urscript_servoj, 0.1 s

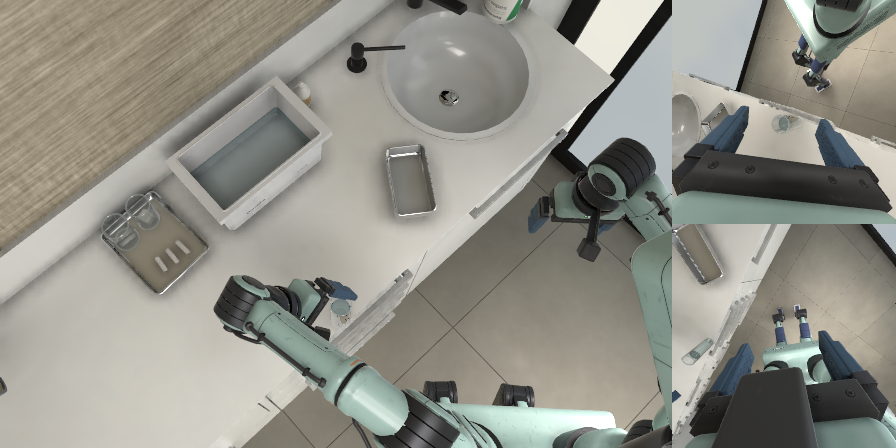R joints -46 22 4 60 -22 107 43, 297 13 317, 0 0 -100, 0 -100 0, 94. L joints 39 -12 -15 94 16 102 -6, 142 392 224, 10 -56 -82, -73 52 -44, 94. Torso joints 279. Camera -80 378 1343, 33 1 -94, 5 -100 1
servoj([-0.8062, 0.3809, 0.0637, 1.0510, -0.3791, 1.8631, 0.7585]) # right
rq_move(0) # right
servoj([0.6803, -0.2096, -0.2563, 1.6417, 0.2865, 1.7737, -0.1080]) # left
rq_move(0) # left
set_torso([0.279])

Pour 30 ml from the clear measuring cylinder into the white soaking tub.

servoj([0.7645, -0.1538, -0.3796, 1.7272, 0.4470, 1.7907, -0.0235]) # left
